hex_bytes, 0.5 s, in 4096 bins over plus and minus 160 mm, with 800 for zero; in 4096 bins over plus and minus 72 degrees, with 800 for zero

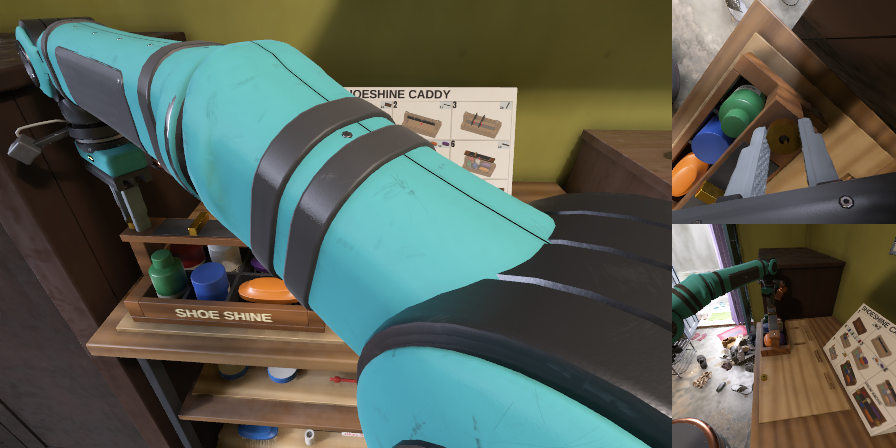R -311 284 447, 0 100 0, -77 0 64, 27. Camera 1245, -1 55 83, 100 1 0

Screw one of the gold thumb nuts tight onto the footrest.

80180580080D7FCC72FDF
